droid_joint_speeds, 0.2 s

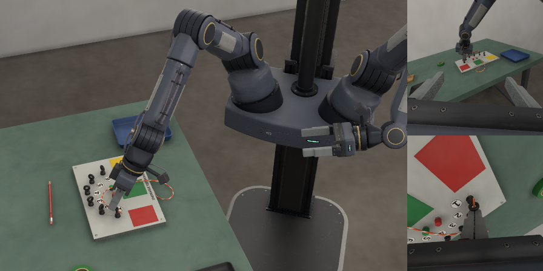R joints 1 47 -24 80 -37 27 99, 614 -428 900, 34 -36 -87, 94 12 32, 0. L joints 7 25 -3 121 75 65 19, 419 51 1074, 19 -97 -18, -96 -14 -25, 110. Torso joints 537. Camera 1802 108 2233, -74 -18 -64, -25 97 2

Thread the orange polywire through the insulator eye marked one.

[0.00, 0.00, 0.00, 0.01, 0.00, -0.01, 0.00, 0.75, 0.00, 0.00, 0.00, 0.00, 0.00, 0.00, 0.00, 0.00, 0.000]
